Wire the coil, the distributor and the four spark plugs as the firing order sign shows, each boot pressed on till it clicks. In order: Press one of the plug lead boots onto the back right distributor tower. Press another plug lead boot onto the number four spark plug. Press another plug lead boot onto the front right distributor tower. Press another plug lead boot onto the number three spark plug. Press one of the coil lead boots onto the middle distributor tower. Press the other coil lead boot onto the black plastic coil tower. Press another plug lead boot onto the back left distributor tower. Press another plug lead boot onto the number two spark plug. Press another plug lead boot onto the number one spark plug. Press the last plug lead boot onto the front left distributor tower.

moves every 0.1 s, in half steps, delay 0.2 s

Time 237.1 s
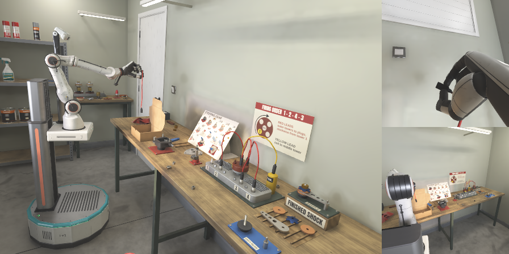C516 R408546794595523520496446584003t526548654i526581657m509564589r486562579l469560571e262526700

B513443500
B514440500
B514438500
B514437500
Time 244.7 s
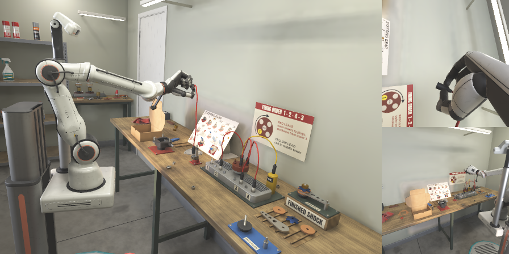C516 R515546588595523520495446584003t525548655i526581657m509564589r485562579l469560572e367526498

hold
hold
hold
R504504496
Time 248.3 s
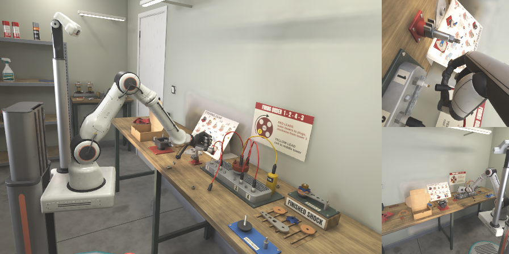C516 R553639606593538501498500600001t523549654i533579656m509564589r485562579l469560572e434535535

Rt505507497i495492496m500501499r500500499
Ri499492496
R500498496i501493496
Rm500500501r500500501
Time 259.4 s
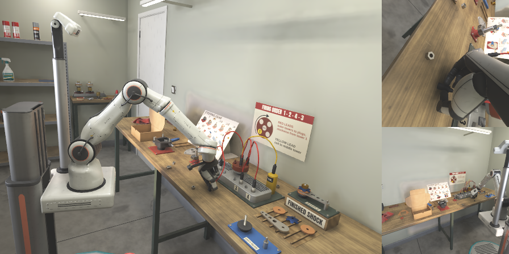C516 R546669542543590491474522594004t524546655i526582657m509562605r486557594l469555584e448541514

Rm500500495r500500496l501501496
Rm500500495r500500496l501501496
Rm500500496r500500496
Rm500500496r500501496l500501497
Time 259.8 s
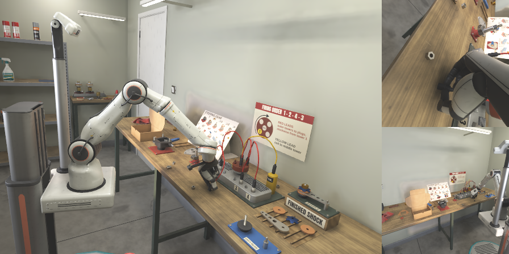C516 R546669542543590491474522594001t524549654i526581656m509562598r486557588l470557579e448541514

Rm500500496r500501496l500501497
R500494500
R500484500m500500496r499501496l500501497
R502470502500502498500
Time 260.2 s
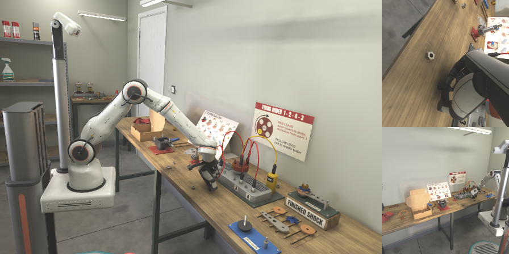C516 R547669542543590491474522594001t524549654i526581656m509562593r486558583l470558575e448541514

R504456504502504496500m500501497r499501497l500501498
R511448505505504489500m500502498r500502498
R519442506510508483500
R525440507514510476500
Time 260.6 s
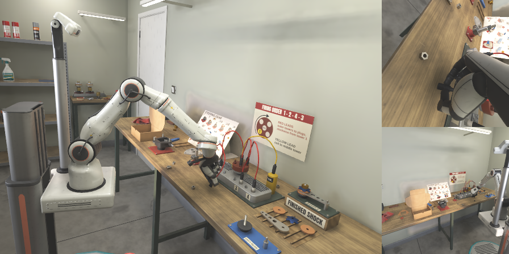C516 R548660543547588491477522595002t524549654i526581656m509563590r486559580l469559573e444538513

R527442509515512472500
R527442511515514470500
R529442511513514468500
R529442511513512468500
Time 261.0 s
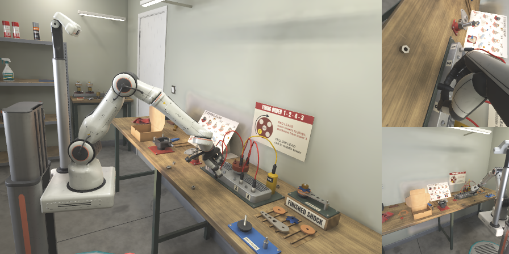C516 R556647545562578495490515598002t523549654i526581656m509564589r486560580l469559573e436533513

R527444511513512468500
R529442511512512466500
R528444513511512469500
R528450519509512473500
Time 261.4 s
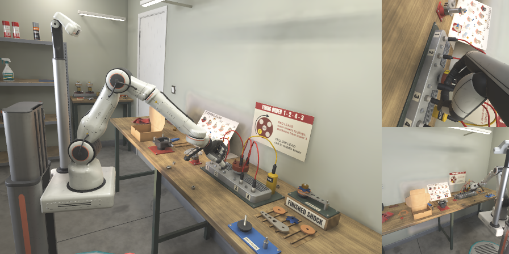C516 R563634547578562494503507600002t523549654i526581656m509564589r486560580l469559573e430530513

R531460531507510475500
R533476545504506481500
R533490563503502490500
R534500571
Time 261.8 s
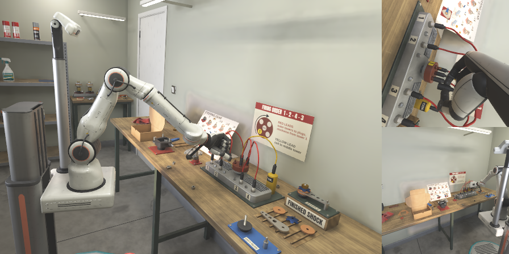C516 R571625553587549490511501599002t523549654i526581656m509564589r486560580l469559573e430530516

R532506571
R527508565
R522508556
R517506542
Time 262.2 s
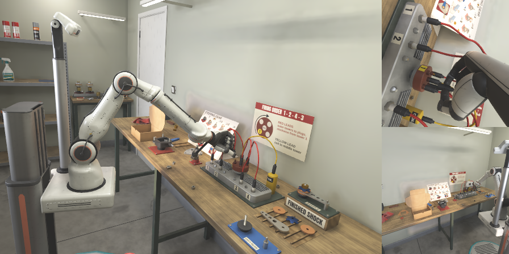C516 R579626568587548489512501599002t523549654i526581656m509564589r486560580l469559573e437534521

R511504525
R503502512
hold
R498498500
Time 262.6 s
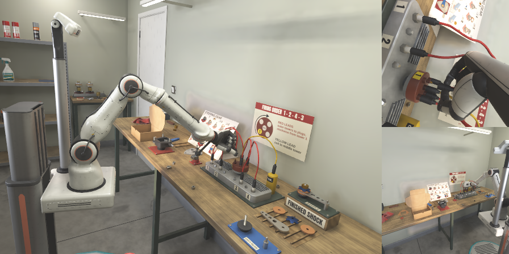C516 R582628574587547490511500599002t523549654i526581656m509564589r486560580l469559573e440536524

hold
hold
R502510502507500491500t504526487i505475485r499501500
R504520504510500485500t505530483i506472481
R504522500507502489500t505531483i506471481
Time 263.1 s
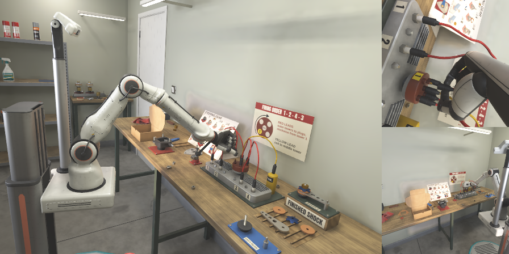C516 R582628575589545492511498599002t523549654i526581656m509564589r486560580l469559573e441537524

R502512496t506531483r500501499
R498510496
R498512498
R498514500
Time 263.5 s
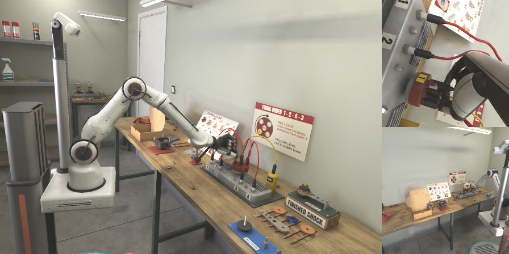C516 R583632575591542492511494599001t522549654i527580656m509564589r486561580l469559573e444539525

R500514500
hold
R500504496
hold
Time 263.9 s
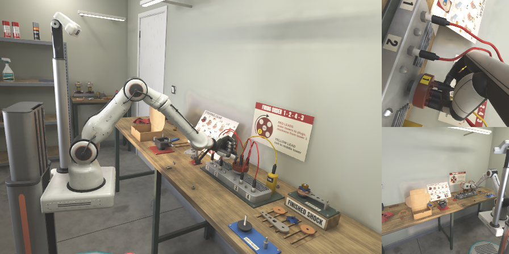C516 R583634575591542492511494599001t521549653i527580655m509564589r486561579l469559572e445540525

hold
R500510496
R499516494
R499522492
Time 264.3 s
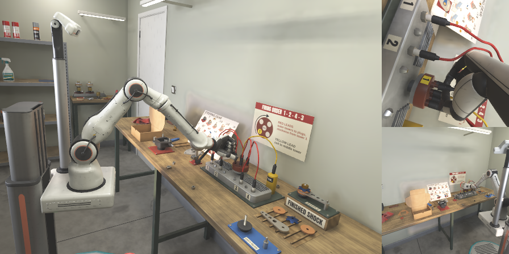C516 R583635575591542492511494599001t521550653i527580655m509564589r486561579l469559572e446540525

R499530490
R501532488
R500534486
R502534486
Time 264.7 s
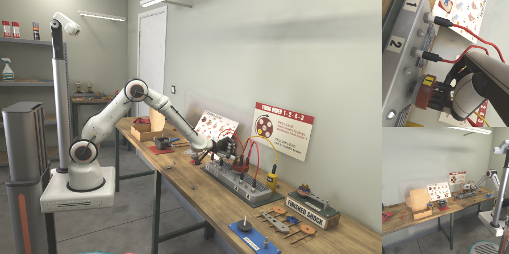C516 R583637575591541493511493599000t519551652i527581655m509564589r486561579l469559572e447541526

hold
hold
hold
hold
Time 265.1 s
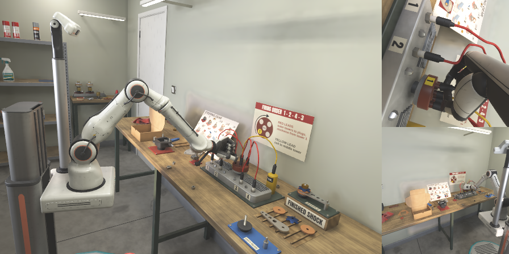C516 R583637575591541492511493599000t517552651i527581656m509564589r486561579l469559572e447541526

hold
R500532486
R500534486
R500536484
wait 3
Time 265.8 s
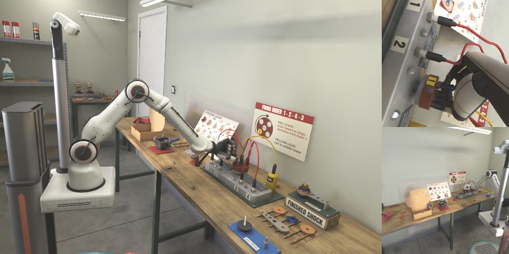C516 R583638575591541492512493599000t516553651i526581656m509564589r486561579l469559572e448542526

R500532486
R500536486
hold
R498534486
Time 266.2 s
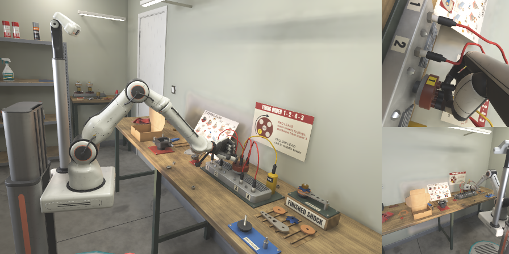C516 R583638575591541492512493599000t516553650i526581656m509564589r486561579l469559572e448542526

hold
hold
hold
R499516494
R500506498
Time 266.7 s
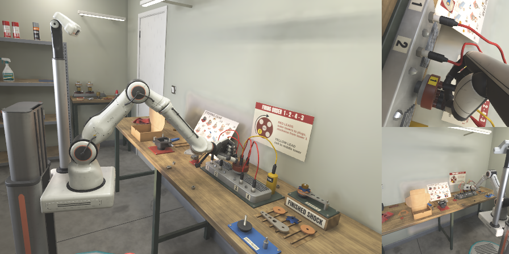C516 R583639575591542492512493599000t517553650i526582657m509564589r486561579l469559572e448542526

R500504498
Rt511527487i506470479
hold
hold
Rt510524489i506473482m500500501r500500501
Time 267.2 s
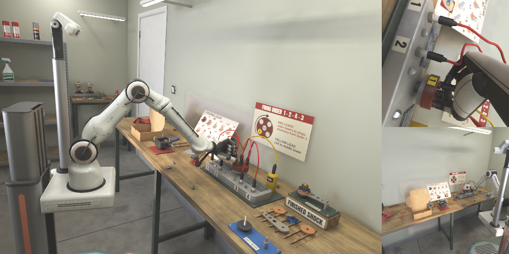C516 R583639575590542492512494599000t518552651i526581657m509564589r486561579l469559572e448542526

Rt508511496i502487491m500499507r500497504l501497503
Rt506496502i499504498m499498512r500499507l501499506
Rt506490504i499510500m499500510r500498508l501498507
Rt506490504i499511501m500500508l500499505
Rt504491502i499510501m500499505r500500503l500499502
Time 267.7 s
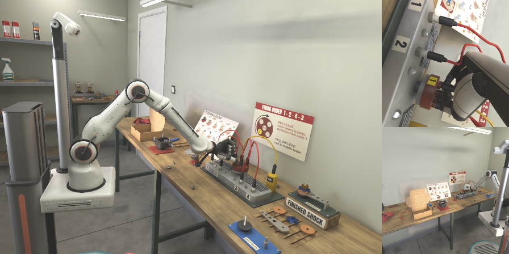C516 R583639575590542492512494599002t521549652i526583655m509562598r486559585l469557577e448542526

Rt501497500m500499504r500500503l500500502
Rt499500500i499503500r500500503l501500502
Ri499500500r500500503l501500502
Rr500500502l501500502
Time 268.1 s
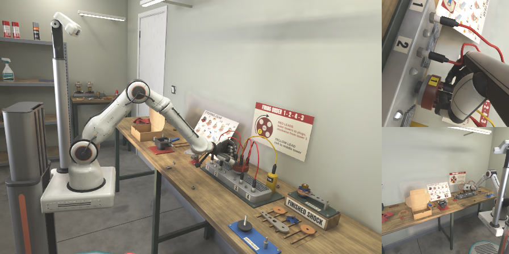C516 R583640575590542492512494599017t526540655i524595656m509561605r486558590l469556581e448542526

Rt500501500i500498501r500499502l500500502
Ri500497500
Rr500499501
R500496498498498500500i500497500
R498492498496498502500
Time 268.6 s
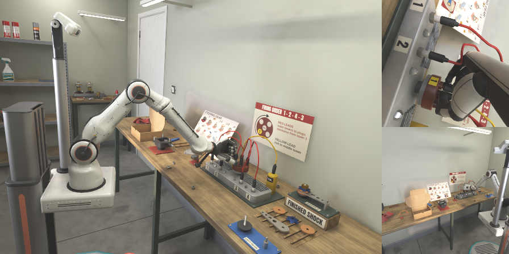C516 R583640575590542492512494599015t525541655i524593657m509561605r486557593l469556584e448542526

R496486498495500507500i500498500
R496482500493500511500i500498499
R496480500493500511500
R496482498495500509500
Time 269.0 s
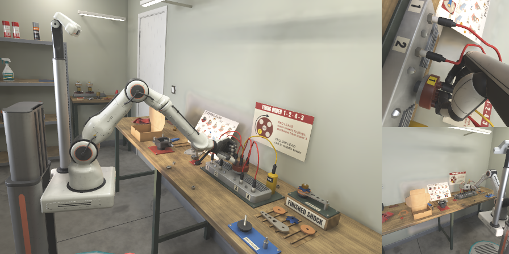C516 R583638575588546491511498599013t525542655i524592657m509561605r486557594l469556584e446540525

R498486498496500504500i500500499
Ri500501500
hold
hold
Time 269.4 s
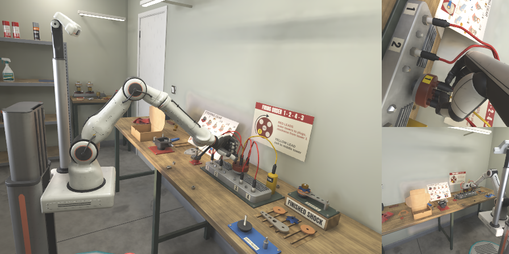C516 R582636575586550489511502599013t525542655i524592656m509561605r486557594l469556584e444539525

Rt500505500i501495500
hold
Ri500495500
Rt500502500i500495500
Rt500502500i500495500
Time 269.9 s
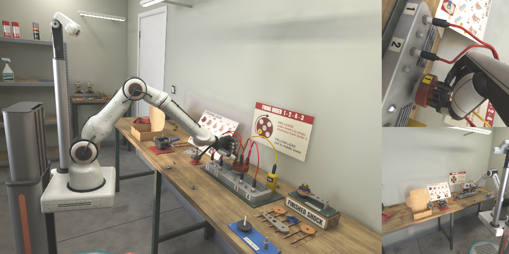C516 R582636575586550490511502599007t525546655i525587657m509561605r486557594l469556584e444539525

Rt500502500i501495500
Rt500503500i500498500
Rt500504497i501495497
R498498498t502516492i503484491m500500497r500500497l501500498
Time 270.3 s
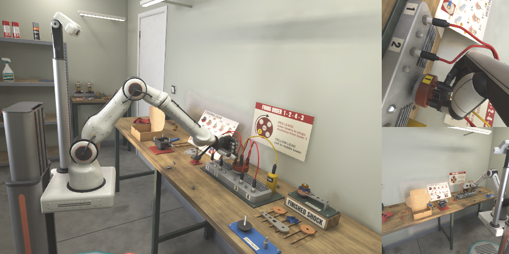C516 R582635575586550490511502599003t525548655i526584657m509561605r486557594l469556584e444539525

Rt503526485i505474483m500500495r500500496l501501496
Rt504529483i506472481r500500496
Rt504530483i506471481m500500495r500500496l501501496
Ri505472482m500500496r500500496l501501497
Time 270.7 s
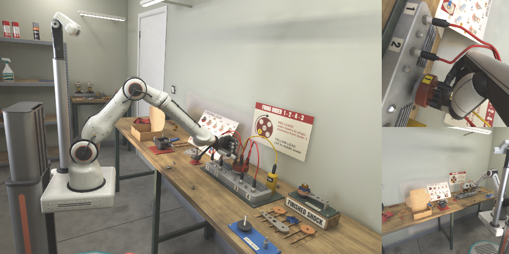C516 R583635575586550490511502599000t525551654i527581655m509562601r486557590l470557581e444539525

Rm500500496r500501496l501501497
Rm500500496r500501496l500501497
R496500498504500496500m500500496r500501496l500501497
R496500498509500489500m500500496r499501496l500501497
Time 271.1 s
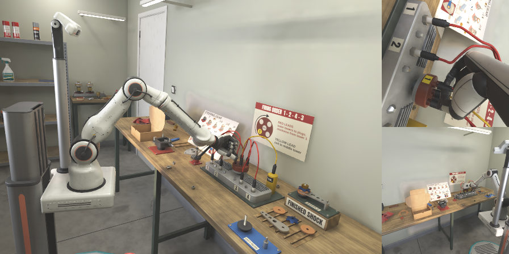C516 R582635575586550490511502599000t525551654i526581656m509562596r486558585l470558577e444539525

R496504496509500487500m500501496r499501496l500501497
R498508496
R499516494t505530482i506471481m500502498r500502498
R499524492500500500500
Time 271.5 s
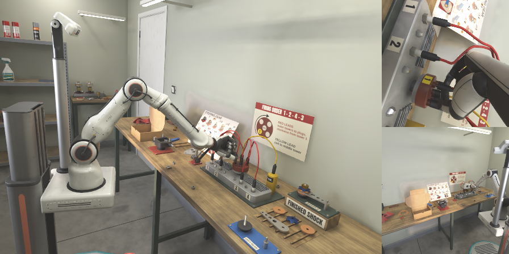C516 R582635575590544492511496599000t524551654i526581656m509562590r486559581l469559573e445540525

R499532492
R499538490
R501538490
hold
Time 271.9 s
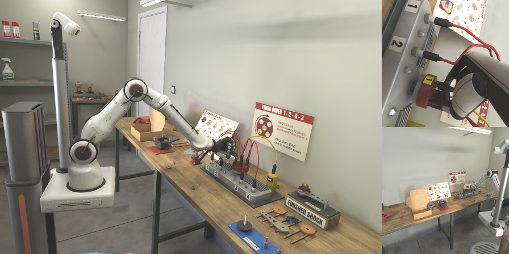C516 R582637575590543493511495599000t522551653i526582656m509564590r486560580l469560573e446541525

hold
hold
R501516494
R500506496
R500500498
